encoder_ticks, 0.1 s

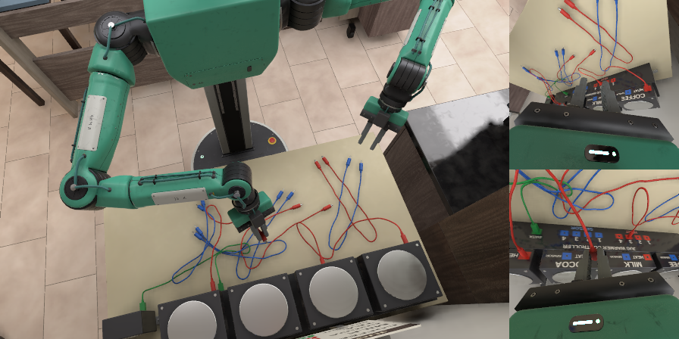R joints 73 25 -84 107 49 -80 64, 603 -5 199, 47 15 -87, -32 95 -1, 11. L joints 82 94 -88 134 91 -56 -7, 431 354 259, 34 -36 -87, 72 69 -1, 26. Torso joints 757. Base. Camera 801 -32 1098, -40 5 -91, 23 97 -4
2883,2331,1097,3271,2601,1133,2776,11,2985,3121,1052,3575,3078,1412,1967,26,757,0,0,2048

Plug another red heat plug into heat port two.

2869,2241,1080,3205,2558,1108,2844,0,2986,3121,1053,3576,3079,1411,1967,26,756,0,0,2048
